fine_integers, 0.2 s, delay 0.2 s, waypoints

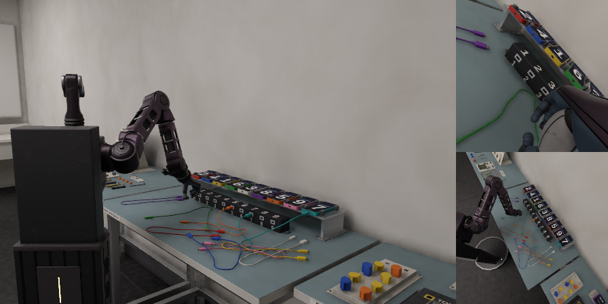R 359 -376 77, 0 0 -100, 79 -62 0, 8, tips 14 25 91, 15 54 92, 6 36 62, -8 34 55, -18 33 50. Base. Camera -1281 -472 569, 98 -4 -17, -4 -100 1
35887,-37633,7655,28235,13723,-25,800,1419,2469,9072,1461,5423,9182,557,3636,6205,-807,3361,5519,-1785,3300,4993,0,0,0

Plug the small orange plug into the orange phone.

35877,-37739,7607,28241,13730,-9,801,1436,2431,9069,1442,5444,9186,557,3613,6151,-811,3357,5495,-1746,3304,4925,-5069,-2842,860
